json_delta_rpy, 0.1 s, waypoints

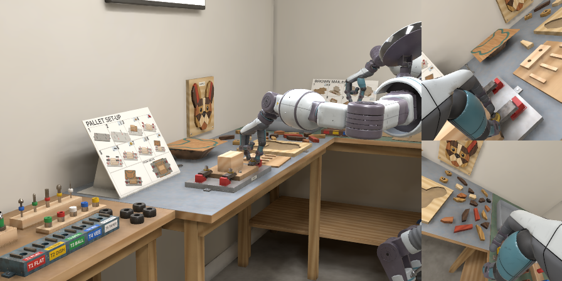R 569 -333 224, -1 0 -100, 100 -1 -1, 14, tips 22 34 153, 23 82 155, 8 55 93. L 556 552 74, 0 0 -100, -100 -6 0, 9, tips 22 -37 154, 23 -79 155, 9 -54 93. Base. Camera -806 2355 555, 65 -74 -18, -75 -66 -1

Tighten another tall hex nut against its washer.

{"right": {"position": {"x": -0.4, "y": 0.8, "z": 0.2}, "rotation": {"roll": -0.4, "pitch": -0.4, "yaw": -0.1}, "grip": 0.12, "thumb": {"thumb_x": -0.8, "thumb_y": -0.3, "thumb_z": 0.0}, "index": {"index_x": -0.1, "index_y": -0.2, "index_z": -0.1}, "middle": {"middle_x": 0.0, "middle_y": 0.2, "middle_z": -0.6}}, "left": {"position": {"x": 0.9, "y": -0.1, "z": -0.4}, "thumb": {"thumb_x": 0.1, "thumb_y": 0.0, "thumb_z": 0.0}, "index": {"index_x": 0.2, "index_y": 0.0, "index_z": -0.7}, "middle": {"middle_x": 0.0, "middle_y": 0.0, "middle_z": 0.2}}, "base": {"forward": 0.1, "left": 0.3, "turn_left": 0.0}}
